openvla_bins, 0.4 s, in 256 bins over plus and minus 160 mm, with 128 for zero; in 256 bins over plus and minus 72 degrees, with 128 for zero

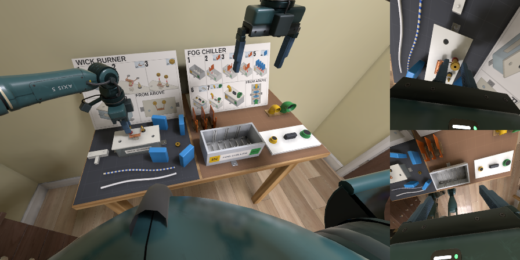R 166 -172 399, 0 68 74, 98 -15 14, 110. L -258 -12 584, 0 67 74, -33 -70 64, 30. Base. Camera 526, 0 -67 -74

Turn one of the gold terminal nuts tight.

128 128 128 128 128 128 255 128 128 128 128 74 68 69 128 128 128
